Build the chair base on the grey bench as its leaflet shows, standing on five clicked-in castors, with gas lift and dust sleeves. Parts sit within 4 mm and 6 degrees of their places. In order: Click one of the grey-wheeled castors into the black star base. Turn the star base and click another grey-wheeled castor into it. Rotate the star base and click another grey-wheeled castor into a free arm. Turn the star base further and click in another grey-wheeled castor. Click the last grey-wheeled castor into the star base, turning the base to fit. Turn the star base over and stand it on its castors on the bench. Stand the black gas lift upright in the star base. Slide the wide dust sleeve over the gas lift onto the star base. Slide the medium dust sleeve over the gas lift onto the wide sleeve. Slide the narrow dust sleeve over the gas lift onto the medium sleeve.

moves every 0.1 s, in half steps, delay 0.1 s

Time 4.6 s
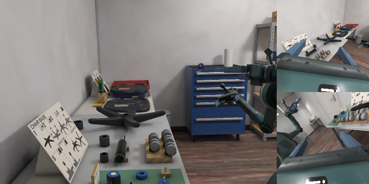C512 R626593615454507412419538545110e703638642 L597536515432508573571533562110e648586424

hold
R500496500 L500494500
R500482500e500482500 L500482500e500482500
R500466500e500464500 L500466500e502466499
R500452500e498454501 L502452499e500454500
R500446500e496452506 L500444500e495448504
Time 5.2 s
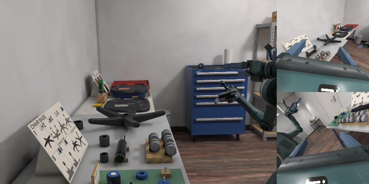C512 R626586615454507412419538545110e703632643 L597530515432508573571533562110e648580424

R500448500e498454505 L500448500e496450501
R500454500e501456502 L500456500e500456500
R500458500e501458497 L500460500e502460499
R500458500e501456497 L500458500e500458500
R500460500e501458497 L500460500e502458499
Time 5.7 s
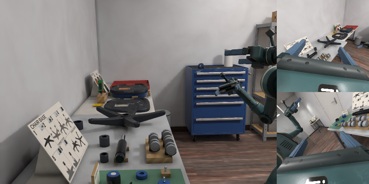C512 R626575616454507412419538545110e703622643 L597518515432508573571533562110e647570425

R500470500e504462492 L500470500e505464496
R500484500e504476492 L500484500e505480496
L500496500
hold
hold
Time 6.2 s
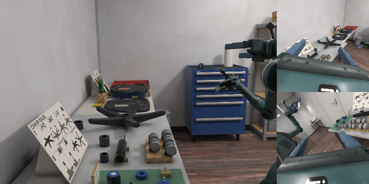C512 R626570615454507412419538545110e704615642 L597513515432508573571533562110e648563424

hold
hold
L497506497497500499500
L489524491492498496500
L478550478483498493500
L469580466475498488500
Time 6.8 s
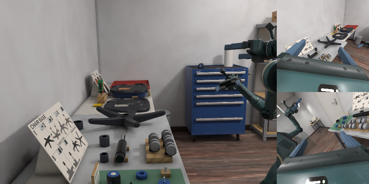C512 R626570616454507412419538545110e703615642 L596515514432510573571534562110e649563424

L465608453464498483500
L467632440459500478500
L478652425455506473500e559504467
L496666415453512468500e568498464
L516670406454518465500e569492468
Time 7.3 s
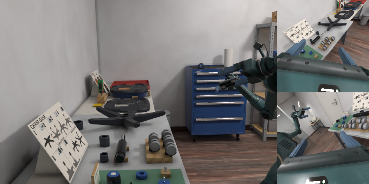C512 R626570616454507412419538545110e703615642 L589544501437542565577539550110e660566417

L536664403459526466500e571490472
L555654401465530466500e573484473
L572638401473532465500e569480479
L583618408481532464500e564476482
L586594418489532468500
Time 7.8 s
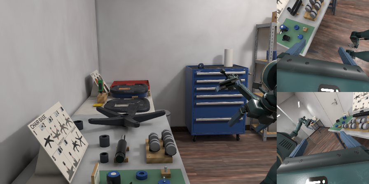C512 R626570616454507412419538545110e703615642 L599585476470577555595524519110e679563410

L584574429495528474500
L575554442499522479500
L561536456501518485500
L544522468502514489500
L527514480502508493500
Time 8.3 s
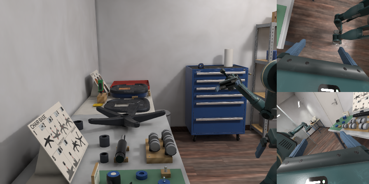C512 R626570616454507412419538545110e703615642 L619603459500583556600503496110e692555407

L512506492
hold
L500500500
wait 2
B501499500
B503496500
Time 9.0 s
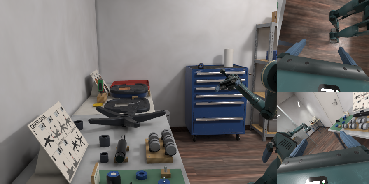C512 R626570616454507412419538545110e703615642 L623605456504582557600500492110e694553407

B505493501
B508490501
B511487502
B513483502
B515480502
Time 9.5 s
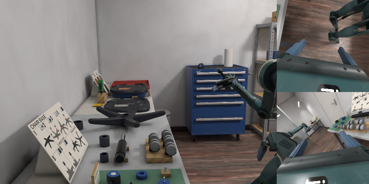C512 R621570620454507411419538545110e698615647 L619605461504582557600500493110e689554413

B517477502
B520475503
B522473504
B524471504
B525468504
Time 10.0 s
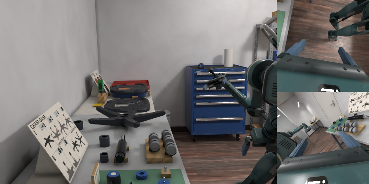C512 R610570631455507411419538544110e689615657 L610605472503582557600500494110e682554422

B526466504
B527465504
B529463504
B530462504
B531460505
